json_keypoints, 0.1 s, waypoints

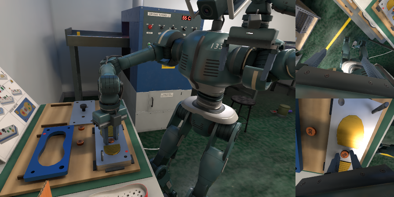R 490 -97 51, 0 0 -100, -100 0 0, 31. L 214 193 334, 0 0 -100, 0 -100 0, 110. Base. Camera 772 347 444, -66 -63 -40, -71 70 6
{"right": {"points": [489.7, -97.5, 171.0, 515.2, -97.3, 51.0, 464.0, -97.3, 51.1]}, "left": {"points": [214.2, 192.9, 453.7, 214.4, 127.6, 333.9, 214.3, 257.6, 333.5]}, "base": [0.0, 0.0, 0.000]}

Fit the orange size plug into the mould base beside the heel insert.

{"right": {"points": [490.1, -97.8, 171.0, 513.9, -105.5, 50.9, 465.3, -89.1, 51.2]}, "left": {"points": [214.5, 192.9, 453.7, 214.7, 127.5, 333.9, 214.5, 257.5, 333.5]}, "base": [-0.6, 0.2, 0.000]}
